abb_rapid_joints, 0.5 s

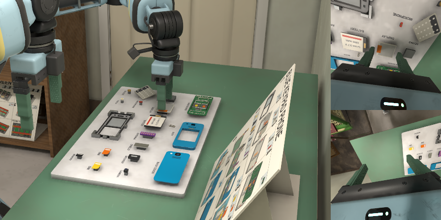R joints 150 48 -89 123 -63 98 -103, 387 -191 1019, 0 0 -100, 0 100 0, 110. L joints 132 53 -103 107 -86 83 -126, 505 274 846, 0 0 -100, -1 100 0, 61. Torso joints 326. Base. Camera 832 -1027 1468, -22 87 -44, 97 25 1
T_ROB_R: MoveAbsJ [150.2,48.2,-89.1,123.2,-62.5,97.6,-103.0], vmax, fine, tool0;
T_ROB_R: g_MoveTo 110.0;
T_ROB_L: MoveAbsJ [131.6,53.2,-102.6,107.4,-86.5,83.4,-126.1], vmax, fine, tool0;
T_ROB_L: g_MoveTo 61.4;
Set_torso [326.0];
Set_base [0.0,0.0,0.0];

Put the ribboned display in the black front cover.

T_ROB_L: MoveAbsJ [130.6,53.1,-102.9,107.4,-87.4,82.4,-126.0], vmax, fine, tool0;
Set_base [-0.3,-0.2,0.0];
